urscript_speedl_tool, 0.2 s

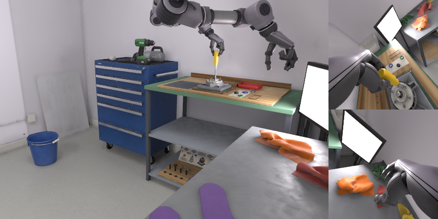R 443 123 1011, 0 100 0, 100 0 -2, 53, tips 15 13 124, 24 81 125, 5 81 126, -11 40 66, -27 38 59. L 356 138 1783, 5 100 3, -86 2 51, 18, tips 16 -28 124, 22 -64 126, 5 -59 125, -12 -43 56, -28 -40 51. Base. Camera 1243, 0 29 96, 100 -1 0

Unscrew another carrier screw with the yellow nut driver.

speedl(in_tool([0.000, 0.000, 0.000, 0.00, 0.00, 0.00]), a=5) # right
rq_move(114) # right
set_thumb([0.000, 0.000, 0.000]) # right
set_index([0.000, 0.000, 0.000]) # right
set_middle([0.000, 0.000, 0.000]) # right
set_ring([0.000, 0.000, 0.000]) # right
set_little([0.000, 0.000, 0.000]) # right
speedl(in_tool([0.000, 0.005, -0.004, 0.08, 0.09, 2.26]), a=5) # left
rq_move(245) # left
set_thumb([0.000, 0.000, 0.000]) # left
set_index([0.000, 0.000, 0.000]) # left
set_middle([0.000, 0.000, 0.000]) # left
set_ring([0.000, 0.000, 0.000]) # left
set_little([0.000, 0.000, 0.000]) # left
set_base([0.000, 0.000, 0.00])
